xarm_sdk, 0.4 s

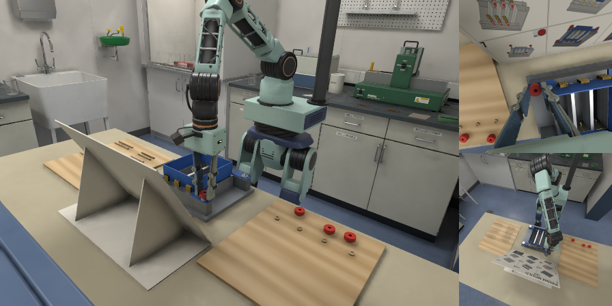R 569 121 90, 1 0 -100, 6 -100 0, 28. Base. Camera 1103 628 521, -72 -57 -40, -63 77 3
arm.set_servo_cartesian([569.1, 120.6, 90.1, -179.8, -0.4, 3.5])
arm.set_gripper_position(174)
base.move(0.0, 0.0, 0.0)

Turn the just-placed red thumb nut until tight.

arm.set_servo_cartesian([568.9, 119.6, 90.2, -179.8, -0.3, -20.1])
arm.set_gripper_position(109)
base.move(0.1, -0.2, 0.0)
